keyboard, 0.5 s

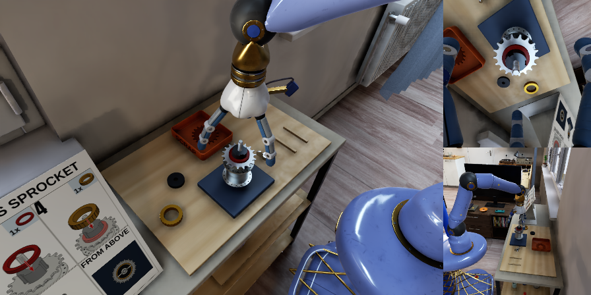R 50 451 426, -1 100 -1, -27 -1 -96, 142, tips 0 -82 147, 70 41 146, -71 41 146. Camera 635, 2 75 66, 100 -2 0

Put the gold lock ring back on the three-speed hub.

> a21 f2 s15 i4 q13 j8 x18 thumb 0 13 0 index -11 -7 0 middle 10 -7 0
